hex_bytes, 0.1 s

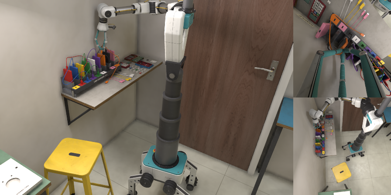R -312 687 1834, -9 99 4, -36 0 -93, 0, tips 0 -5 201, 4 3 201, -6 5 201. Base. Camera 1737, 2 52 85, 100 -4 0

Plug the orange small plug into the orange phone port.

7F9808804800800800E40800800800800800800800800800800800800
